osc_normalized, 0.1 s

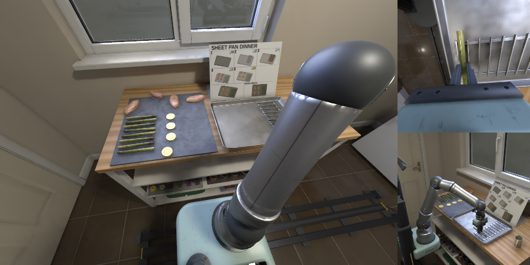R 345 -363 55, 0 0 -100, 100 0 0, 13. Base. Head -8 51. Camera 8 139 518, 63 -9 -77, -15 -99 0

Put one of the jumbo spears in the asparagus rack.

[0.006, -0.003, -0.056, 0.000, 0.000, 0.000, 0.83, 0.000, 0.000, 0.000, 0.000, 0.000]
